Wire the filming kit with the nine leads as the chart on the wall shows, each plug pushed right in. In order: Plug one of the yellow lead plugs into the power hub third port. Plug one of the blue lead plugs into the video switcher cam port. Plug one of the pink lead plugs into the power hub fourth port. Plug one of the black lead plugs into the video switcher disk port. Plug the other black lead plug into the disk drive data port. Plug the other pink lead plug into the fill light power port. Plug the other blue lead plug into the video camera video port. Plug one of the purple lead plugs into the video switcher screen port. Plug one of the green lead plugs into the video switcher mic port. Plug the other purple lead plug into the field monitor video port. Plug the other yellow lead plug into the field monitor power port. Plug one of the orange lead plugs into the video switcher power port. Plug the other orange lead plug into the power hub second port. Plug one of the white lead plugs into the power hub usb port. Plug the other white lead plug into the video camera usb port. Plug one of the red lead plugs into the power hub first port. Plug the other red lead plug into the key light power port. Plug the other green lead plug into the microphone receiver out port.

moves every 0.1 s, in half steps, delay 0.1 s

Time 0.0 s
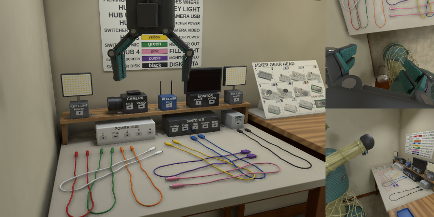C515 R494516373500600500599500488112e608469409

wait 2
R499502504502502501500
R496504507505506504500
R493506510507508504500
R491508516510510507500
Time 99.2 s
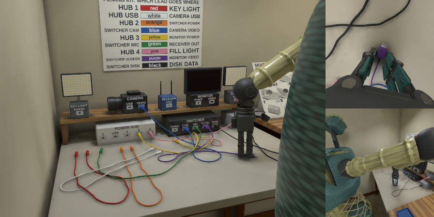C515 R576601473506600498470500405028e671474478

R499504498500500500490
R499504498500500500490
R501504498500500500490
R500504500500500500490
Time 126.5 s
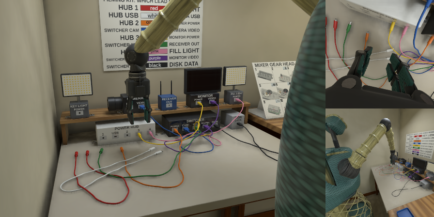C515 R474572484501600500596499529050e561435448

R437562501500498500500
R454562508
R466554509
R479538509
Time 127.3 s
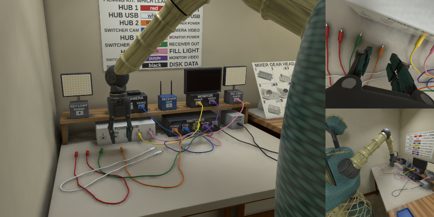C515 R459589485501600500596499530050e543453450

hold
hold
R503520497500502500470
R504538493e493520509
R504550493500502500500
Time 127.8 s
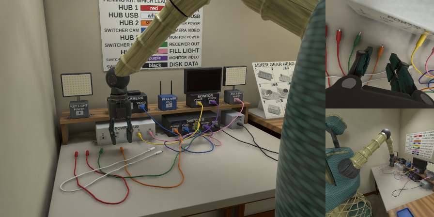C515 R459592485501600500596499529040e542453450

R503546497
R501536498
R501524498
hold
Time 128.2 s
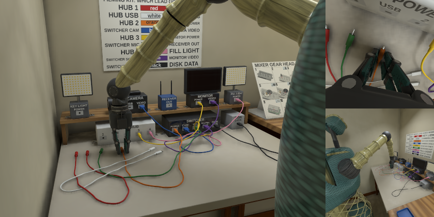C515 R460600484501600500596499528020e539459452

R500504500
R500504500
R500504500500500500481
hold
hold
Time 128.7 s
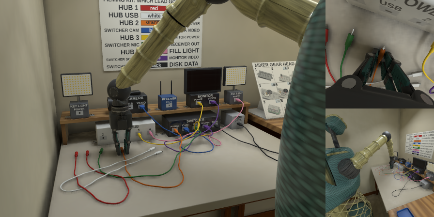C515 R460601484500600500596500528020e539459452

hold
hold
hold
R503486503
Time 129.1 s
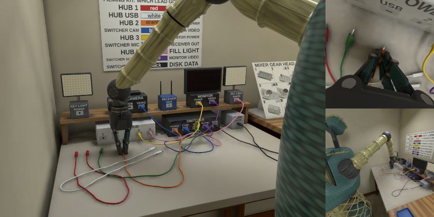C515 R460601484500600500596500528011e539460452

R508470508
R514462516
R522468525
R528484533
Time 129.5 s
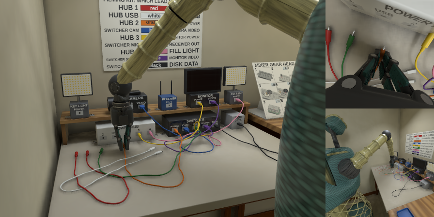C515 R461596486500600500596500528011e542456452

R528496535
R523500527
R516500517500498500500
R508500508
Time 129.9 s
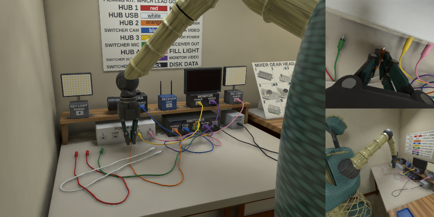C515 R467595492500600500596500528011e547455455

hold
hold
hold
hold
hold
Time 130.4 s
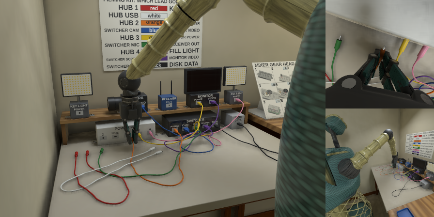C515 R468595494500600500596500529011e548455456

hold
R489498509e500510508
R479498521e497520512
R482500526e495520511
R489502524e497516510
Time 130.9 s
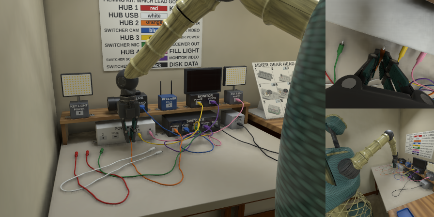C515 R466594497501600500596500529011e547457458

R492498521
R493498519
R495498519
R494498521
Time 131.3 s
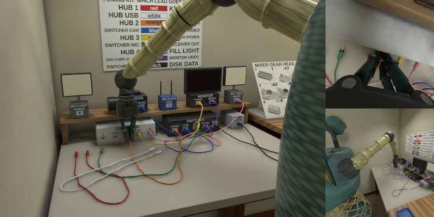C515 R464594501501600499596499529011e547461459

R495500519
hold
hold
hold
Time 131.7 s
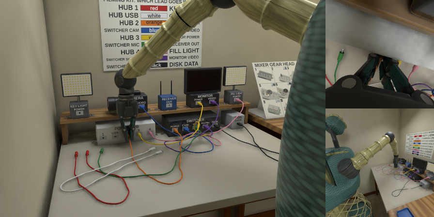C515 R464594502501600499596500529010e547462460

R496500507
R498500506504500501513
R499500504
hold
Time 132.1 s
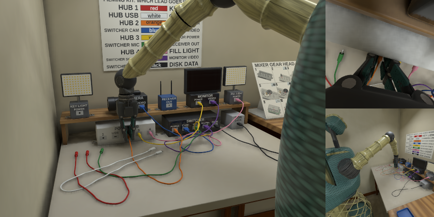C515 R464594503501600500596499529023e547461460

hold
R501494498
R502482492
R505468483500500500504
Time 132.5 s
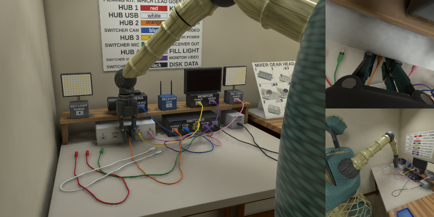C515 R464594503500600500596499529024e547461459

R512458458
R520456435500502500506
R530462415500508500500e520432460
R539468407498518499520
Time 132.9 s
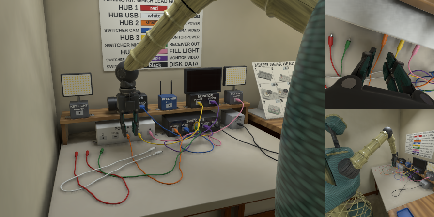C515 R467585492500600501596500527030e549451454

R547476422498536499500
R549486445498550499500
R546496476498564499500
R545502502499574498500
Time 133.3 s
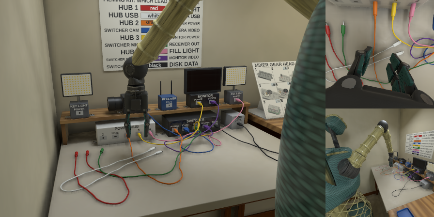C515 R477581477499600500600501497050e552436442

R546506513498578499500e490484470
R545514511500576500500e488490476
R540522507500566500500
R531530500501552498500
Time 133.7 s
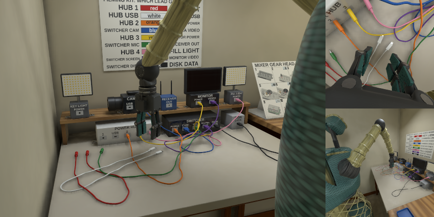C515 R487583479500600500582500443050e549432435

R521530498501536498500
R516522496500522500500
R509510498500510500500
hold
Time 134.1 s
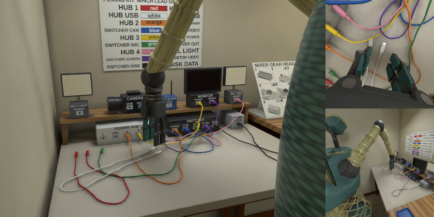C515 R491589478500600500566500425050e545433433

R498500499
hold
R501502498500500500471
R504518499
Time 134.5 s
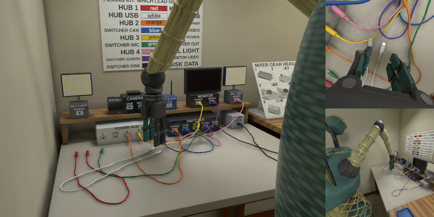C515 R491589478500600500565500424050e545434432

R506538500500502500500
R504550499
R502548499500502500500
R502536499
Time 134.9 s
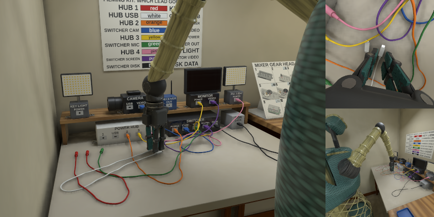C515 R492597478500600499564499423021e542438435

R500522500
R501510498
R501504498
R500504500500500500479
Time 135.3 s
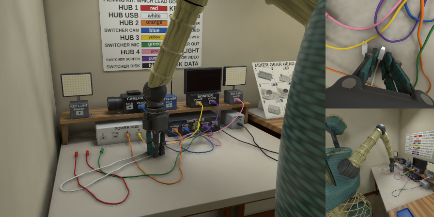C515 R493601478500600500564500423021e540441436

hold
hold
hold
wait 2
R501484498
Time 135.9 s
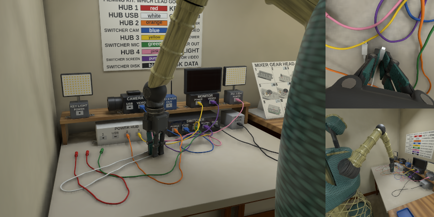C515 R493601478500600500564500423012e540441436

R499462498e519474491
R492444498500492500500
R484438498500482500500
R466456495500464500500
